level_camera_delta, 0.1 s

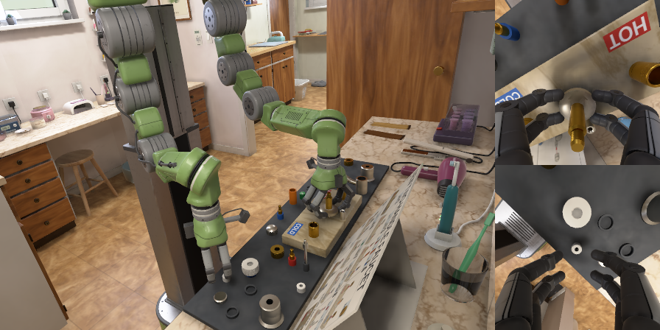R -126 534 580, 0 100 0, 26 0 -97, 41, tips 18 -29 147, 18 28 147, -18 28 147, -18 -28 147. L 174 542 773, 0 100 0, 91 0 42, 36, tips 19 26 130, 18 -26 130, -18 -26 130, -18 26 130. Base. Camera 593, -4 43 90, 99 10 0

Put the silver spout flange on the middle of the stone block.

R500500500500500500501i500500500m500500500r500500500 L500511500500500500485t500495498i500506498m500507498r500493497 B500500500
